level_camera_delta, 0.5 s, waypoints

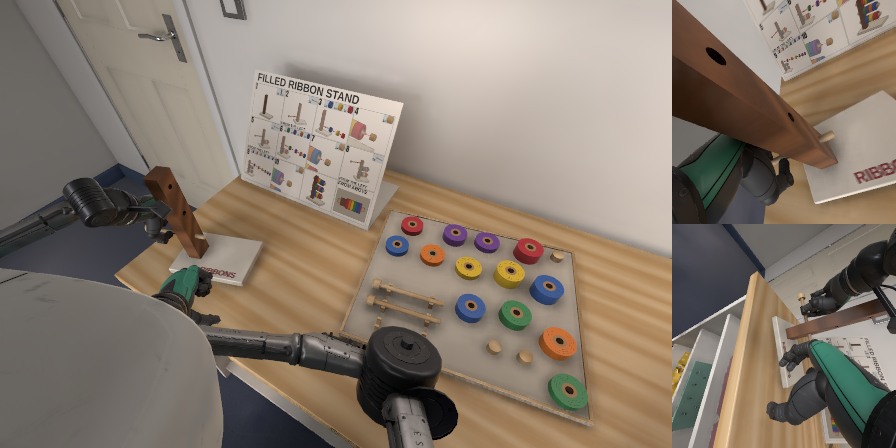R -272 550 322, 30 90 31, -55 -10 83, 57, tips 15 11 124, 23 82 126, 6 83 125, -10 40 66, -21 39 60. L -392 535 492, -3 100 1, -10 1 -100, 0, tips 16 -35 106, 19 -55 107, 6 -45 63, -10 -43 56, -21 -38 54. Base. Camera 601, -3 72 69, 100 4 0

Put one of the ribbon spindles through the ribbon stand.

R621489506498524510501t500500500i500500500m500500500r500500501l500500500 L500500500500500500506t500505500i501494501m500500501r500500500l500499499 B500500500
